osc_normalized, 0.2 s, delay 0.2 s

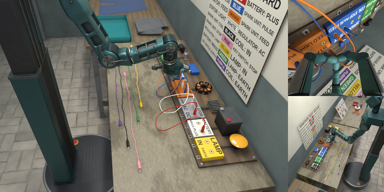R 574 33 106, 57 49 -65, 49 43 76, 1, tips 0 -5 133, 9 5 137, -9 5 138. Base. Camera 233 -894 755, 13 75 -65, 99 -14 3

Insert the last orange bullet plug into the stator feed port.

[0.000, 0.000, 0.000, 0.000, 0.000, 0.000, 1.00, 0.000, 0.000, 0.000, 0.000, 0.000, 0.000, 0.000, 0.000, 0.000, 0.000, 0.000, 0.000]
